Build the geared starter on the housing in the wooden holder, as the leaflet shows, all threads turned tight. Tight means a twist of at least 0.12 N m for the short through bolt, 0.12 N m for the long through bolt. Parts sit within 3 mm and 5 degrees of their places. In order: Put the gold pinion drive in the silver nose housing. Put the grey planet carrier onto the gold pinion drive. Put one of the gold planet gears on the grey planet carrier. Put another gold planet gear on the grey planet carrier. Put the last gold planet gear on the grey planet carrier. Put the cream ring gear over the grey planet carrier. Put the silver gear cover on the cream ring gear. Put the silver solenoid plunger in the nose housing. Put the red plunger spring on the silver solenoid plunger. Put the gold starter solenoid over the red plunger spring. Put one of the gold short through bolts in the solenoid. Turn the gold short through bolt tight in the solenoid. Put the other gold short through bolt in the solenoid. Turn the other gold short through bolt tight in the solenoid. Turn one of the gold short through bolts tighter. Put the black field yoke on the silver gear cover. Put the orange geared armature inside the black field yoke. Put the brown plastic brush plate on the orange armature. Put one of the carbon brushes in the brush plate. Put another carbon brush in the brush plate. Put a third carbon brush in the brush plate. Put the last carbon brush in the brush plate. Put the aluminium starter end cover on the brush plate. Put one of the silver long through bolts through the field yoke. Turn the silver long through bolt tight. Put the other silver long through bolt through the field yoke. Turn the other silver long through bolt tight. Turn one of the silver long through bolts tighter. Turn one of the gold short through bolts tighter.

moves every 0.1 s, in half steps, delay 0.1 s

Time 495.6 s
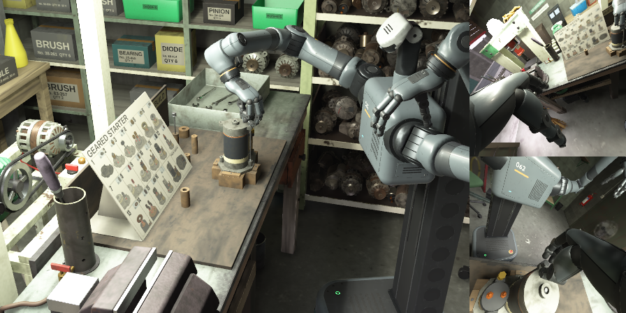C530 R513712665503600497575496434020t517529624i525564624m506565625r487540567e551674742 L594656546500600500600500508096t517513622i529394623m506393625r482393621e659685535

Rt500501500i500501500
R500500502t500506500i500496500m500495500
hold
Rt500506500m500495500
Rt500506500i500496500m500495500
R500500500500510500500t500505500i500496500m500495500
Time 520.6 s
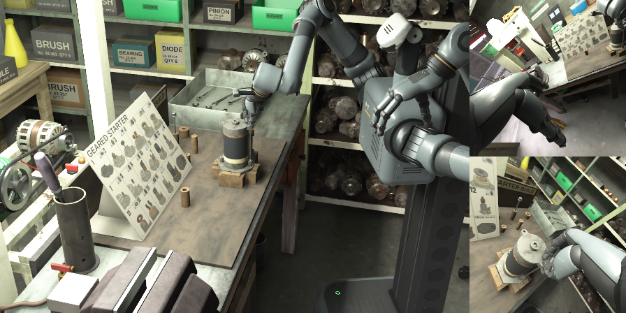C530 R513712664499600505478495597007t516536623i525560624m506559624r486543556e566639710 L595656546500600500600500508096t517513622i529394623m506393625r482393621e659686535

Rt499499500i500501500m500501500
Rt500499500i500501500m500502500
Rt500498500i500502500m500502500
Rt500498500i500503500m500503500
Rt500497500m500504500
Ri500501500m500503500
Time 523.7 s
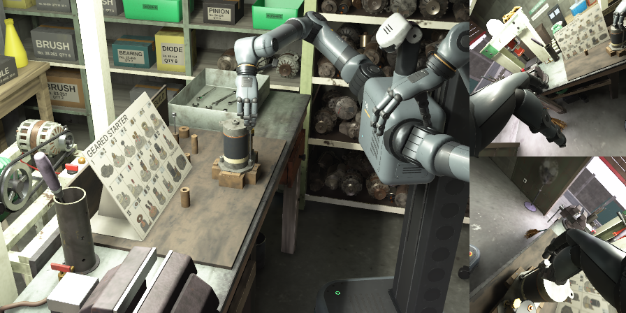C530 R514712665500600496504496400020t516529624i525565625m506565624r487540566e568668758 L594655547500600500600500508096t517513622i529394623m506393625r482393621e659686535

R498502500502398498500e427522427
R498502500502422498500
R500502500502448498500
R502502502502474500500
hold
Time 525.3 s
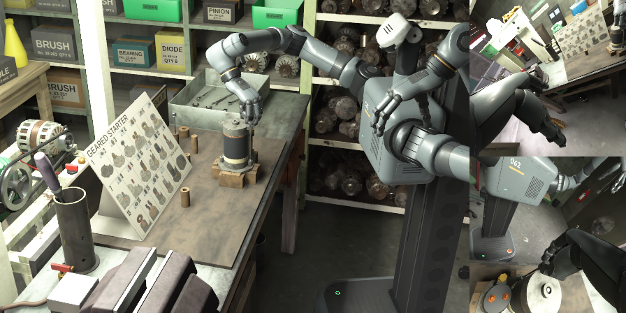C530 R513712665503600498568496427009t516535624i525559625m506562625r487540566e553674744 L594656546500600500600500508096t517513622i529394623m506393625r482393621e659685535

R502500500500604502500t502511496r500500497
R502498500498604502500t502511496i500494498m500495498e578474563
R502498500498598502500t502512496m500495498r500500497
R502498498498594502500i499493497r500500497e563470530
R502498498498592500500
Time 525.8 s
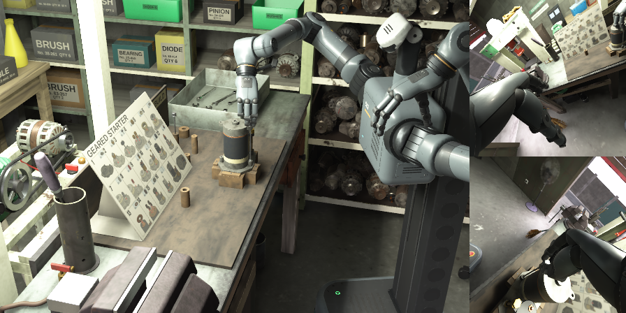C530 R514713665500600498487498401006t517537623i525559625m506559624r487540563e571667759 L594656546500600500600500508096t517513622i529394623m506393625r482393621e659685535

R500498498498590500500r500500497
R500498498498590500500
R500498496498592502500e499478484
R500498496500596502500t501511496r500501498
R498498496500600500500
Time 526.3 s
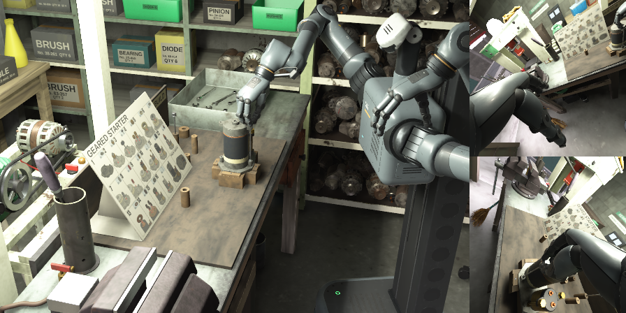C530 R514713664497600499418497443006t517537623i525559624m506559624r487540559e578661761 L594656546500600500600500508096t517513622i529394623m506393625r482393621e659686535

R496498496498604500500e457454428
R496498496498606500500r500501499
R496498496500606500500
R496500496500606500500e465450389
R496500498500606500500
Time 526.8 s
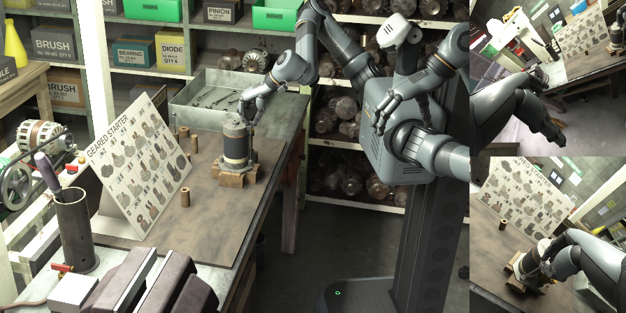C530 R514713664496600502406496534006t516536623i524558624m506559624r487542557e567650741 L594656546500600500600500508096t517513622i529394623m506393625r482393621e659686535

R496498498500606500500e478474392
R496500498502598498500e496472394
R498500498500576498500e513466408
R500500500500552500500e520472434
R500500500498526500500
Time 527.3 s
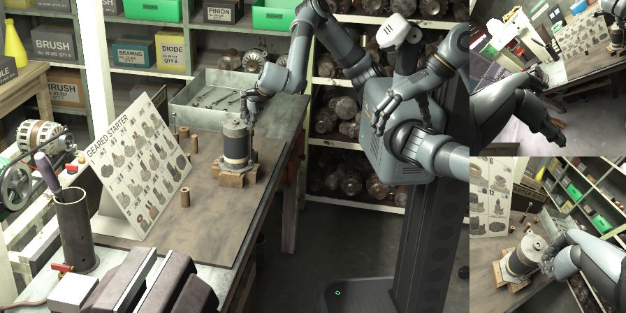C530 R513712664499600505467495594006t515537623i524557624m506559624r487542557e564641714 L594656546500600500600500508096t517513622i529394623m506393625r482393621e659685535

Rt503510497i500496499m500496498r500501499
Rt503508498
Ri500496499
Rt502506498i500497499m500498499
Rt500502500i500499500m500499500
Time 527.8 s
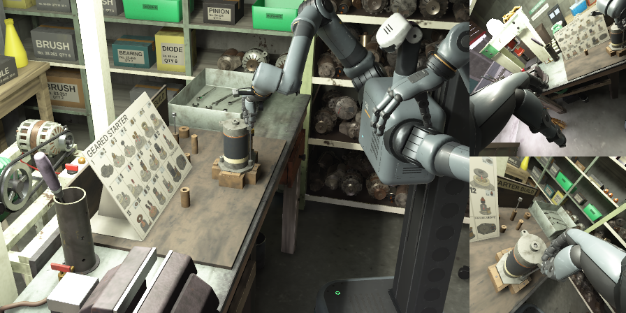C530 R513712664499600505478495597006t516536623i525558624m506559624r486543556e565640710 L594656546500600500600500508096t517513622i529394623m506393625r482393621e659686535

Rt499499500i500501500m500501500
Rt500499500i500501500m500501500
Rt500498500i500502500m500502500
R500500500t500497500i500503500m500503500
Rt500496500i500504500m500504500
Rm500504500
Rm500502500r500499501
Rt501498500r500499505
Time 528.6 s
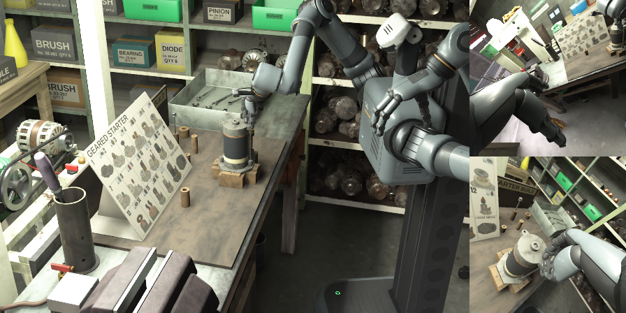C530 R513712664499600505478495597016t516532623i525563624m506564624r486543556e565640710 L594656546500600500600500508096t517513622i529394623m506393625r482393621e659686535

Rm500499500
Ri500501500r500499505
R500500500500498500500t500499500r500499505
R500500500500488500500r500499505
R500498500500470500500r500499504
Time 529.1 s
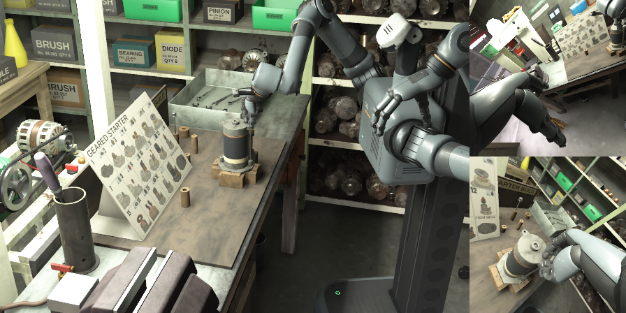C530 R513712664499600505477495597019t517530623i525564625m506564624r487541563e565640710 L594656546500600500600500508096t517513622i529394623m506393625r482393621e659686535

R502498502500438500500e518490546
R504498502500410500500
R504498504500398500500
R504500504500396500500e528520608
R502502504500396500500
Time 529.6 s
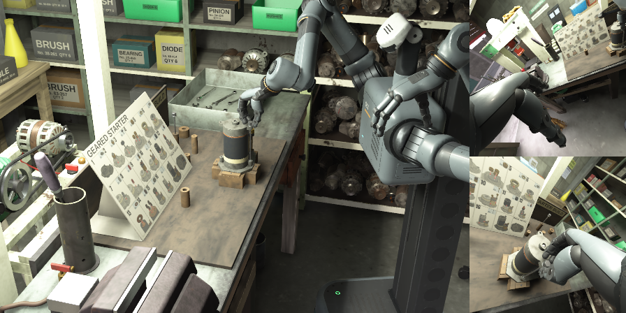C530 R513712664497600504425496566019t517529623i525565625m506564624r487540567e570639726 L594656546500600500600500508096t517513622i529394623m506393625r482393621e659685535

R502500502500394500500
R502500504500396500500e534554605
R501500506498396500500
R500500504498400500500
R498500504498408500500e522538546
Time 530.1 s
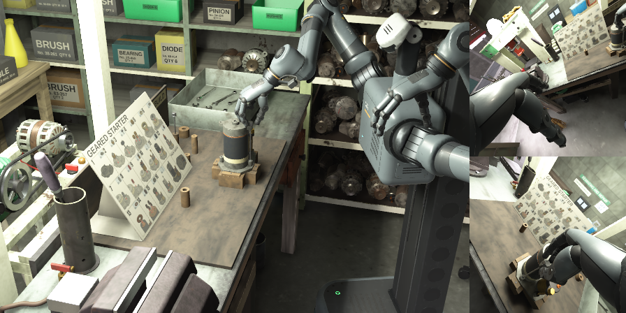C530 R514712664496600500403496475019t517529623i525565625m506564624r487540567e578651753 L594656546500600500600500508096t517513622i529394623m506393625r482393621e659686535

R496500504500412500500
R496498502500414500500
R496500502500414498500e467542509
R496500502500410498500e446558503
R496502504500404498500e435558490
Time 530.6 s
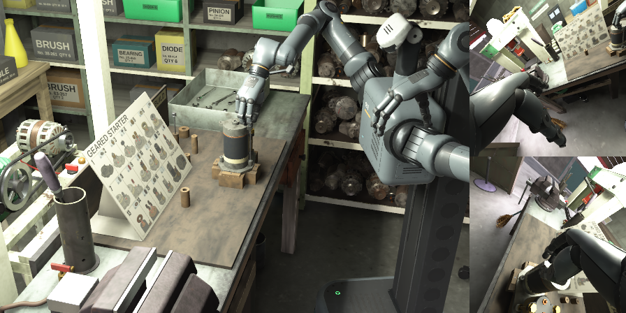C530 R514712664498600497453497412019t517529623i525565625m506564624r487540567e578660760 L594656546500600500600500508096t517513622i529394623m506393625r482393621e659686535

R496500502500400498500
R498500500502396498500
R498500498502394500500
R498502500502400500500e429520426
R498502500502422498500
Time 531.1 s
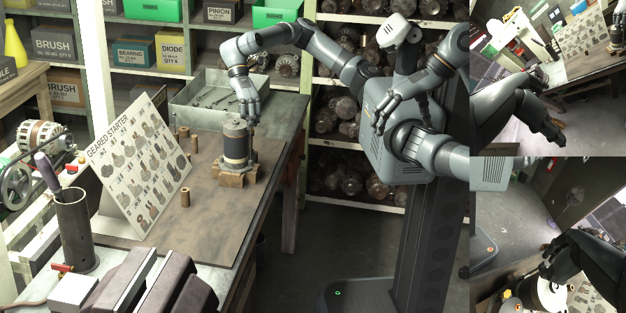C530 R513712665501600497542497409019t516529623i525565625m506564624r487540567e559672751 L594656546500600500600500508096t517513622i529394623m506393625r482393621e659686535

R500500500502448498500
R500500502502474500500
R500500502502492500500
hold
hold
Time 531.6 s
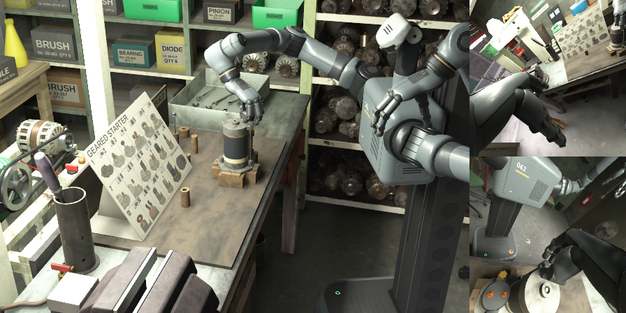C530 R513712665503600498575496434019t516529623i525565625m506564624r487540567e551674742 L594656546500600500600500508096t517513622i529394623m506393625r482393621e659686535

hold
Rt500503500i500497500m500497500
R500502502t500504500i500495500m500495500
Rt500504500
R500500502500502500500t500504500i500495500m500495500
R500500500500512500500t500504500i500499500m500501500
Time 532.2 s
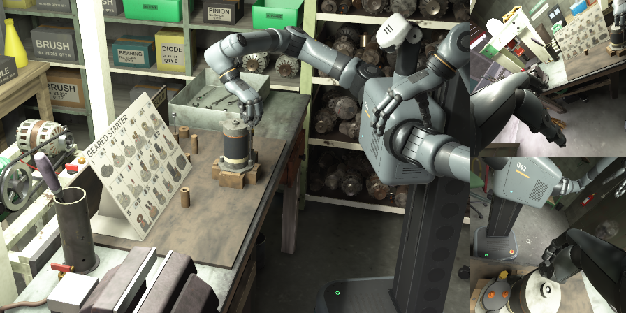C530 R513712665503600498575496434012t517532623i525561625m506561625r487540567e551674742 L594656546500600500600500508096t517513622i529394623m506393625r482393621e659686535

R500500500500528500500t500504500i500501500m500501500
R502500500500558500500t500502499i500497499m500498499e539484547
R502500500500588500500t501506498i500494498m500495498r500500498
R504498500498602502500t501508497i499492498m500493498r500500497
R504498500498604502500t501509497e578472563
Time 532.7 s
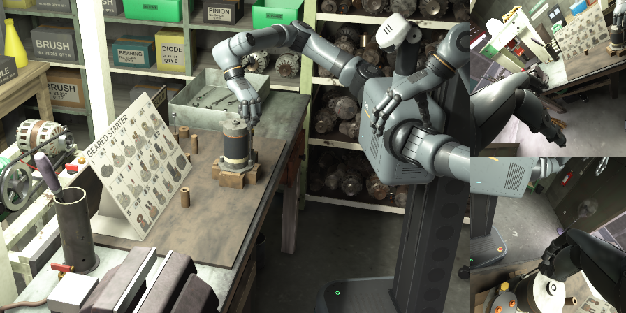C530 R513713665502600498542497409008t516535623i525560625m506560624r487540566e559672751 L594656546500600500600500508096t517513622i529394623m506393625r482393621e659686535

R502498500498600502500t502510497r500500497
R502498500498594502500t502510497i499494498m500495498r500500497e565470532
R502498500498592502500t502511497i499493498m500494498
R502498498498590500500r500500497
R502500498498590500500
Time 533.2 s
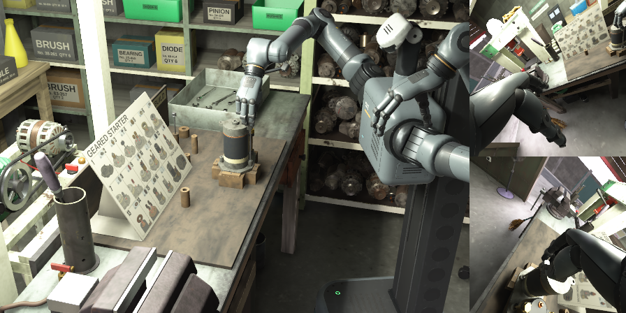C530 R514713665498600498455497411006t516536623i525559625m506558624r487540561e576665762 L594656546500600500600500508096t517513622i529394623m506393625r482393621e659686535

R502500498500592500500e497476484
R500500496500594500500r500501498
R500500496500600500500
R498500496500604500500e455456428
R498500496500606500500m500494497r500501498
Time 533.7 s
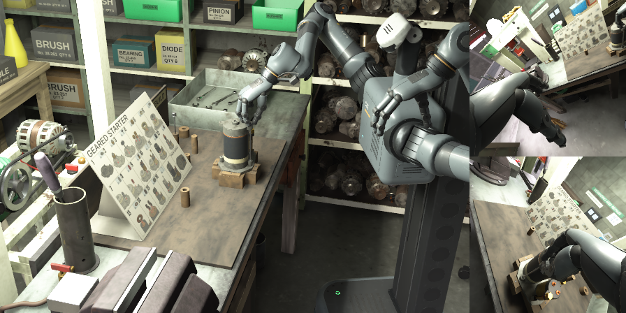C530 R514713664496600499403496476006t516536623i524558625m506558625r487541558e574658756 L594656546500600500600500508096t517513622i529394623m506393625r482393621e659685535

R498500496500606500500e454452398
R496500496502606500500e465450387
R496500496502606500500
R498500496502608498500e477470386
R498502496502602498500e499462386
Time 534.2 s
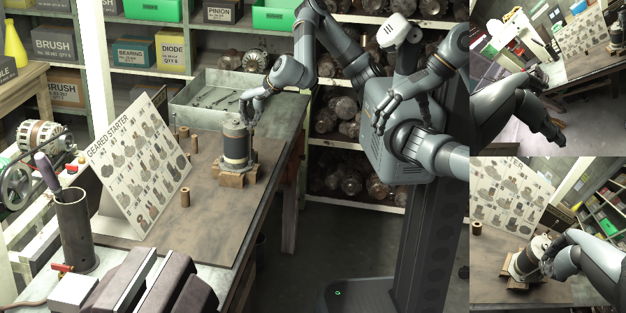C530 R513713664496600503426495567006t516536623i524557625m506557625r487542556e564647731 L595656546500600500600500508096t517513622i529394623m506393625r482393621e659686535

R498500498502578498500t504512496r500501500e519460400
R500500498502550500500e521472428
R500500498500526500500
hold
hold
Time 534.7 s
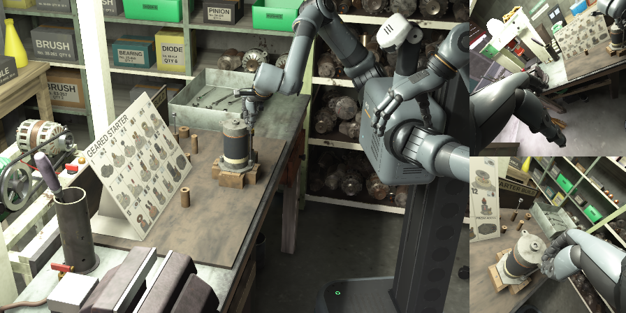C530 R513712664498600505477495597006t516536623i524558625m506558625r486543556e566639710 L595656546500600500600500508096t517513622i529394623m506393625r482393621e659686535

hold
Rt502508497i500495498m500496498
Rt501502499i500499499m500499499
Rt500499500i500501500m500501500
Rt500499500i500502500m500502500
Rt500498500i500502500m500502500
Rt500498500i500502500m500503500
Rt500495500i501506500m500505500r500499502
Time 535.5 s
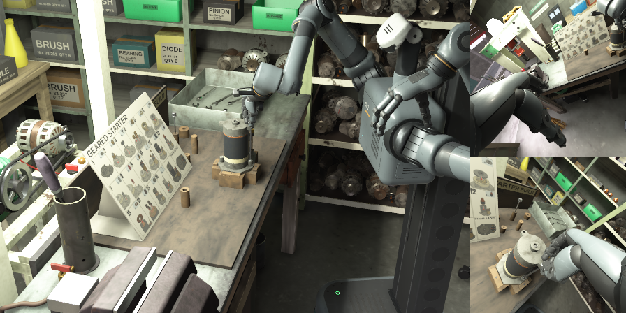C530 R513712664498600505478495597011t516534623i525560625m506561625r486543556e566639710 L594656546500600500600500508096t517513622i529394623m506393625r482393621e659686535

R500500498500500498500t501496500i500505500m500505500r500499505
Ri500503500r500499505
Rm500501500r500499505
R502498500m500499500r500499505e506494495
R502486500r500499505e517484488
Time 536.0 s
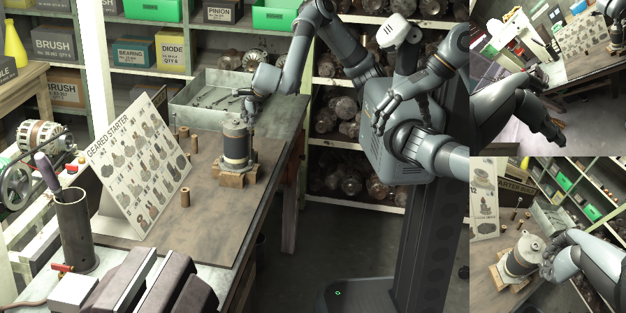C530 R513712664499600505478495597020t517530623i525565625m506566625r487541562e566639710 L594656546500600500600500508096t517513622i529394623m506393625r482393621e659686535

R500474500e525480486
R500480500e517488490
hold
hold
hold
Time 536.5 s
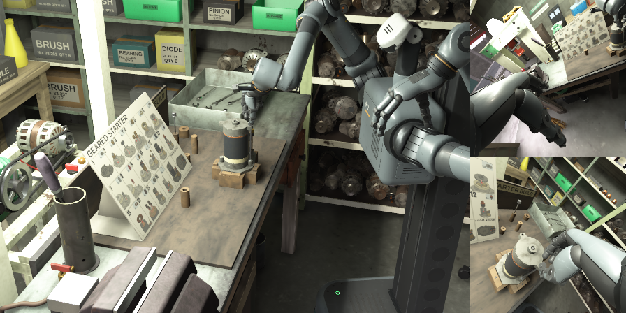C530 R513709664499600505478495597019t517530623i525565625m506565625r487541567e570636707 L594656546500600500600500508096t517513622i529394623m506393625r482393621e659686535

hold
R502484500
R502468500
R500452500
R500446500
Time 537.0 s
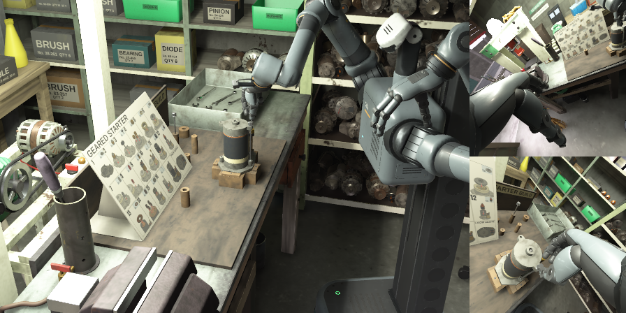C530 R513704664499600505478495597019t517530623i525565625m506565625r487541567e570636708 L594656546500600500600500508096t517513622i529394623m506393625r482393621e659686535

R500450502
R500464500
R500482500
R500494500
hold
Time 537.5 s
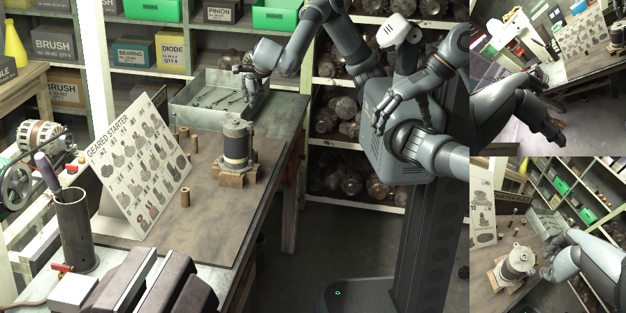C530 R513695664499600505478495597019t517530623i525565625m506565625r487541567e573634709 L594656546500600500600500508096t517513622i529394623m506393625r482393621e659686535

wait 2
R500504498500496498500
R503512490499488492500
R506520479497476486500
R509530469494464480500e473520517
R515536462490450475500e460532528
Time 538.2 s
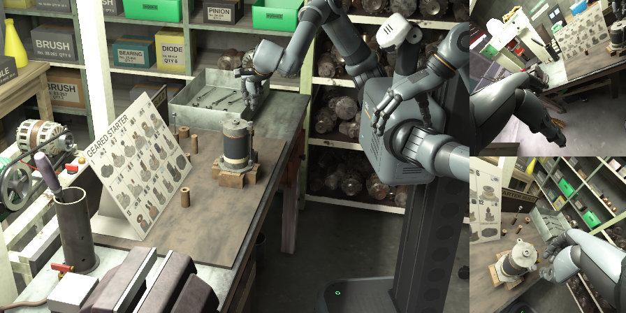C530 R514697661505600504469498595019t517530623i525565625m506565625r487541567e571635709 L594656546500600500600500508096t517513622i529394623m506393625r482393621e659686535

R518538458487440471500e455540534
R522534456485432469500e453546539
R524528456481426472500e452556545
R524520460478424476500e453564553
R519508470476422482500e457570556
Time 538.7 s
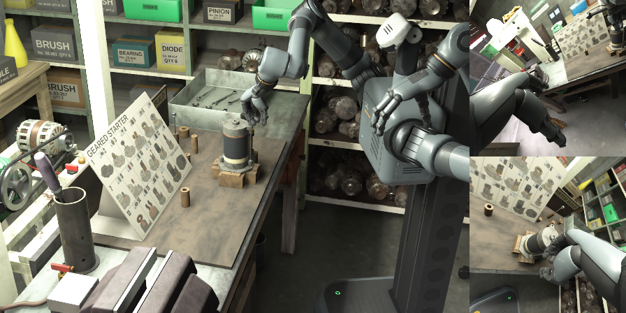C530 R520706650529596502425521562019t517530623i525565625m506565625r487541567e560646718 L594656546500600500600500508096t517513622i529394623m506393625r482393621e659686535

R514496483475424488500e464574562
R507486493473426494500e472578563
R499478506474430502500e482578564
R490472519475438512500e490580565
R483470530478446518500e498576562
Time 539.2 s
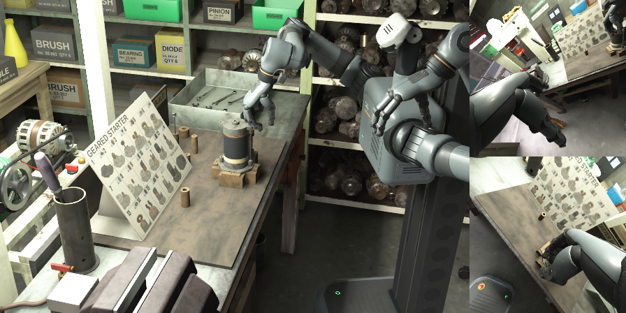C530 R523705645535594504406535493019t517530623i525565625m506565625r487541567e551666734 L594656546500600500600500508096t517513622i529394623m506393625r482393621e659686535

R480472540484454522500e505568558
R478474546488462523500e511560549
R478476548490470523500e516552547
R478480546494478523500e518544541
R482484542498484520500e515534529
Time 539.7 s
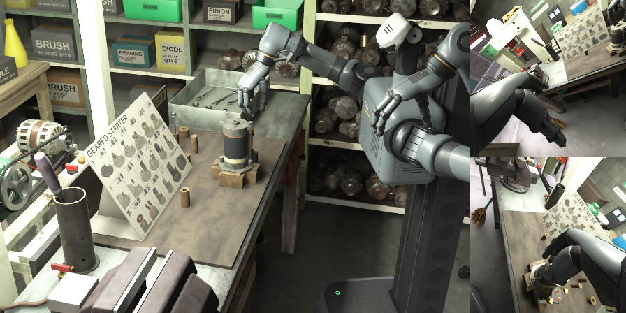C530 R517697656514599500413512452019t517530623i525565625m506565625r487541567e553684749 L594656546500600500600500508096t517513622i529394623m506393625r482393621e659686535

R485488536500488516500e514526525
R490492525501492512500e509518515
R495496514501496506500
hold
R500500500500500500500
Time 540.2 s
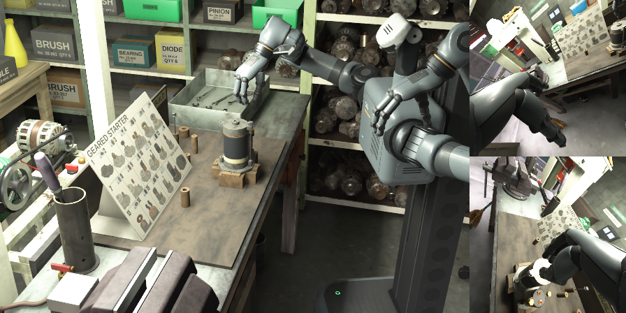C530 R513694664500600500418500443019t517530623i525565625m506565625r487541567e556690755 L594656546500600500600500508096t517513622i529394623m506393625r482393621e659686535

hold
hold
R489490509500498500500
R472484523500494500500
R446500543500490502500
R423524559500488502500
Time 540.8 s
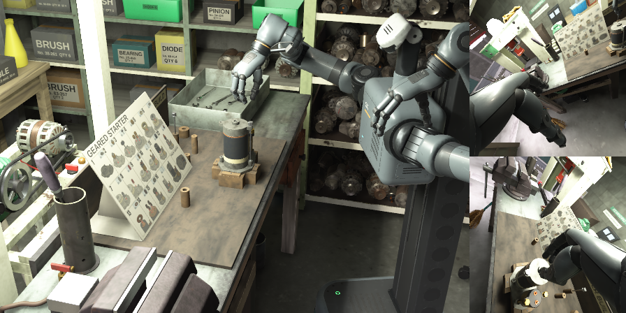C530 R510692666500600500419500442019t517530623i525565625m506565625r487541567e556690755 L594656546500600500600500508096t517513622i529394623m506393625r482393621e659686535

R410538571498486500500
R406540573498484502500
R406540573500484502500
R408538573500484502500
R408538573500484502500
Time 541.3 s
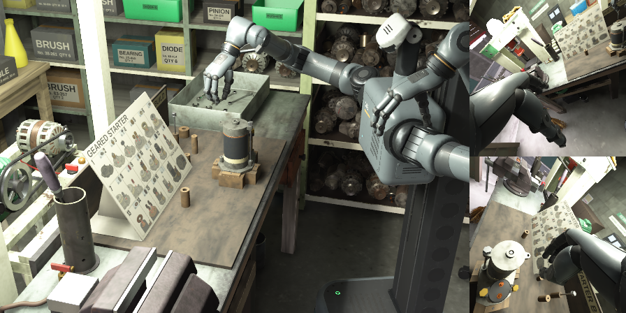C530 R487701684499600499428499431019t517530623i525565625m506565625r487541567e559697758 L594656546500600500600500508096t517513622i529394623m506393625r482393621e659686535

R406538573498482502500
R406540573498482502500
R408540571500484504500
R412536569500486504500
R420534564500486502500
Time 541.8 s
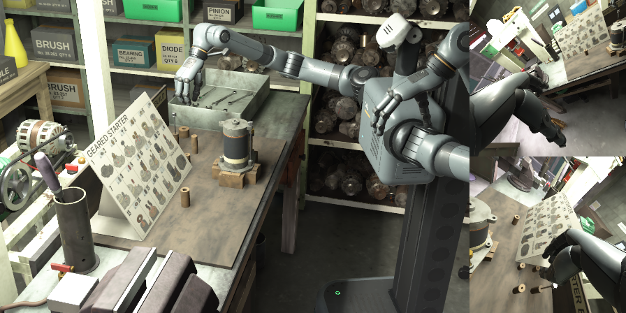C530 R462712704499600497439497421019t517530623i525565625m506565625r487541567e553700751 L594656546500600500600500508096t517513622i529394623m506393625r482393621e659686535

R444536543500490502500
R468538523502494502500
R487524511
hold
hold
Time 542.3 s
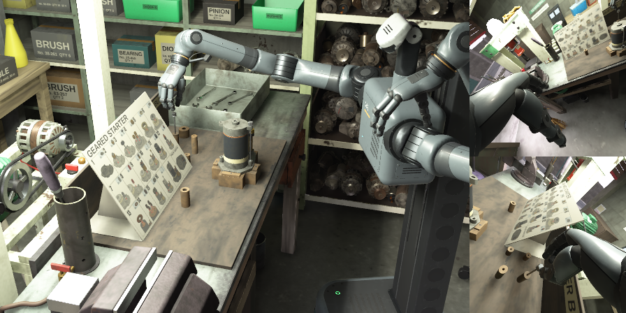C530 R449721714499600497446497416019t517530623i525565625m506565625r487541567e545698739 L594656546500600500600500508096t517513622i529394623m506393625r482393621e659686535

hold
hold
R498514498
R498528498
R500532498
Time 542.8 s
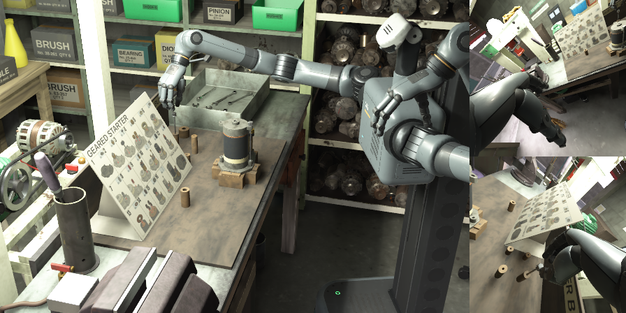C530 R449722714498600498446497416019t517530623i525565625m506565625r487541567e545699740 L594656546500600500600500508096t517513622i529394623m506393625r482393621e659686535

R500526500
R502516502498500500500
hold
hold
hold
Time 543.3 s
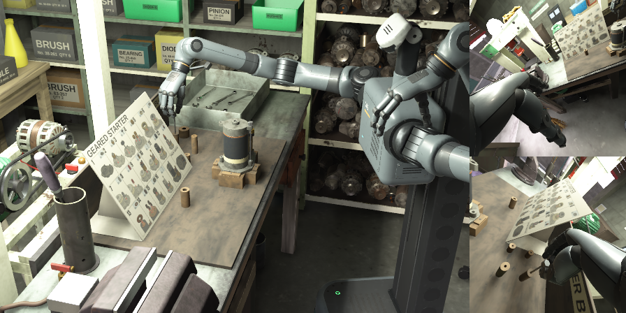C530 R449727714498600497446496416019t517530623i525565625m506565625r487541567e546702741 L594656546500600500600500508096t517513622i529394623m506393625r482393621e659686535

Rt500501501i500497500m500497500
Rt500503501i500495500m500495500
Rt500504500m500495500
Rt500505500i500495500m500495500
Rt500505500i500495500m500495500
Rt500500499i500499500m500494500
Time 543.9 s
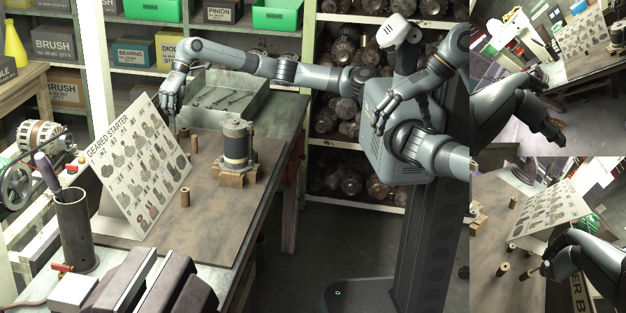C530 R449727714498600497446496416011t517533624i525560625m506559625r487541567e546702741 L594656546500600500600500508096t517513622i529394623m506393625r482393621e659686535

Rt500502499i500498499m500499499
Rt501508497i500496498m500498498r500500499
Rt501514496i499493498m500497497r500500497
R500500500m500496498
R500496500r500500497
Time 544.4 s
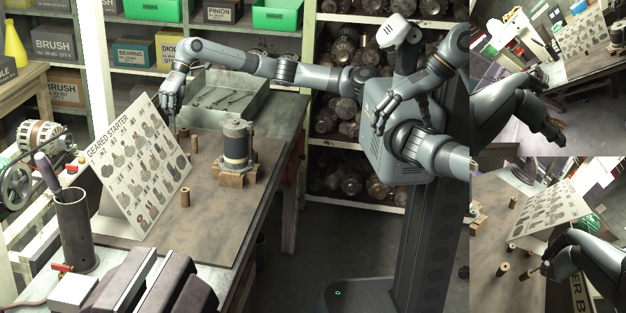C530 R449728714498600497446496416008t517534623i525559625m506557624r487541565e546702741 L594656546500600500600500508096t517513622i529394623m506393625r482393621e659686535

R500476500t502511497r500500497
R500454500m500495498
R500436498r500500497e493456485
R502428498
R504420496502498500500i499492497m500496498r500500497
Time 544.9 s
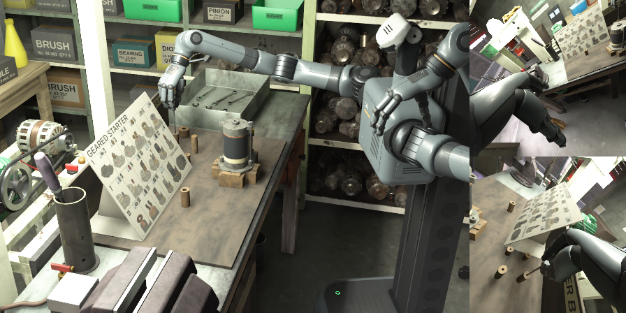C530 R449719714498600496446496416007t517535623i525559625m506556624r487541561e545697739 L594656546500600500600500508096t517513622i529394623m506393625r482393621e659686535

R513422487502494500500
R535426465500484500500
R559430440500472500500r500501498
R573432427500466500500t501512496
R577432422500466500500t501514496i499491497m500495498r500501499
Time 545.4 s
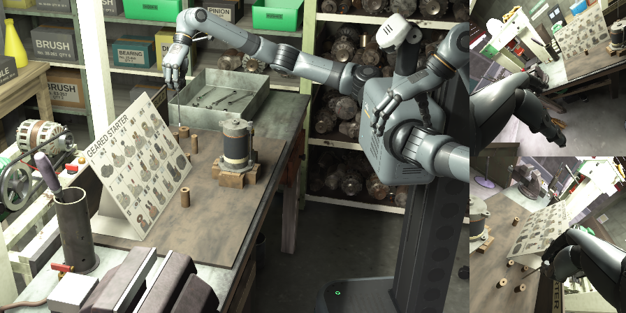C530 R456699706498600497456496410007t517535623i525559625m506556624r487541558e545688736 L594656546500600500600500508096t517513622i529394623m506393625r482393621e659686535

R577434422500466500500t501516495m500494497r500502499
R577434422500464498500e501478490
R577432420500464498500t502515495r500501500e500474482
R577434420500466498500i499490496e496472474
R573440425500466498500
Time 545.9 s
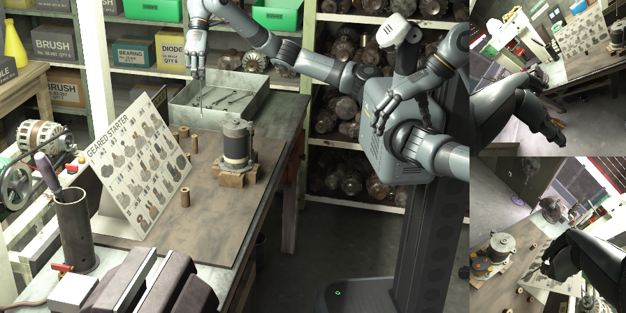C530 R476681686499600497487497401006t516535623i525559625m506556624r486543556e545684735 L594656546500600500600500508096t517513622i529394623m506393625r482393621e659685535

R564450436498470498500
R540482458498480498500
R520512480
R505518493500496500500
R500508500
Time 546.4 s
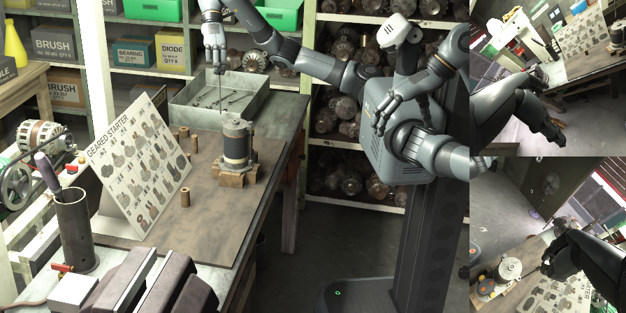C530 R490673671500600497508497400006t516535623i525559625m506556624r486543556e544681731 L594656546500600500600500508096t517513622i529394623m506393625r482393621e659685535

hold
hold
hold
hold
R500510502496502500500
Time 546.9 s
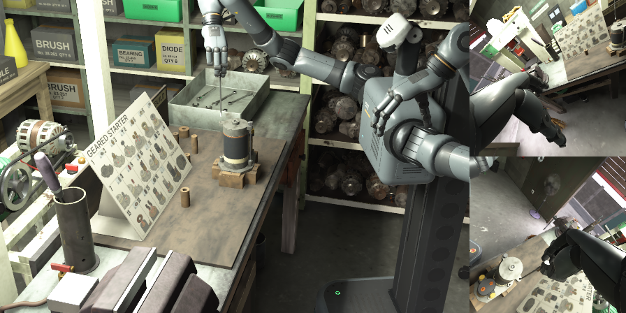C530 R490674671500600497509497400006t516535623i525559625m506556624r486543556e544682731 L594656546500600500600500508096t517513622i529394623m506393625r482393621e659685535

R502518502
R502518502496500500500
R500512500
R500510500
R500508500
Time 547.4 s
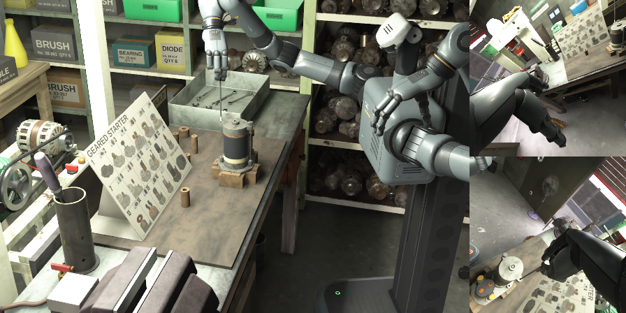C530 R490677671500600494508494401006t516535623i525559625m506556624r486543556e544685734 L594656546500600500600500508096t517513622i529394623m506393625r482393621e659685535

R502508500
R502508500
R500506502
hold
R500500500
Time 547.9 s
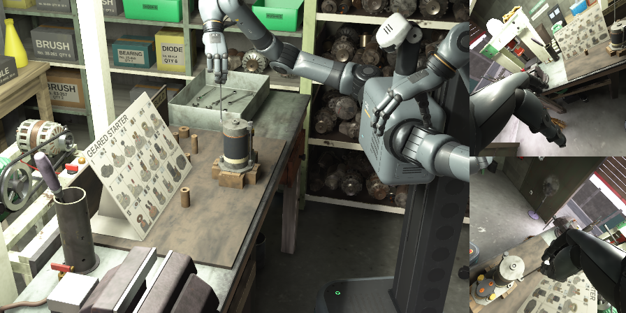C530 R490680672500600494508494401006t516535623i525559625m506556624r486543556e544687735 L594656546500600500600500508096t517513622i529394623m506393625r482393621e659685535

hold
hold
R500522500
R500544500
R500558502
R500560502e508532525
